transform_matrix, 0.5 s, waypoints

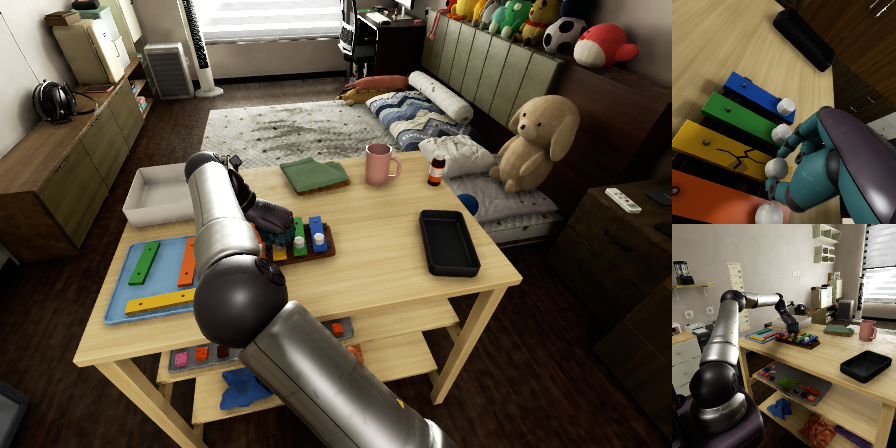R 583 259 64, 1 0 -100, -1 -100 0, 16, tips 15 23 124, 15 64 125, 7 44 74, -10 40 66, -22 39 59. Camera 27 152 612, 75 -4 -67, -5 -100 0
matrix: 1.000 -0.010 0.008 0.583 -0.010 -1.000 0.001 0.259 0.007 -0.001 -1.000 0.064; gripper: 0.016; thumb: 0.015 0.023 0.124; index: 0.015 0.064 0.125; middle: 0.007 0.044 0.074; ring: -0.010 0.040 0.066; little: -0.022 0.039 0.059

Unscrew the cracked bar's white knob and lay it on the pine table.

matrix: 0.996 -0.085 -0.002 0.581 -0.085 -0.996 -0.001 0.260 -0.002 0.001 -1.000 0.064; gripper: 0.000; thumb: 0.016 0.035 0.122; index: 0.017 0.053 0.122; middle: 0.007 0.044 0.071; ring: -0.010 0.040 0.063; little: -0.021 0.039 0.057
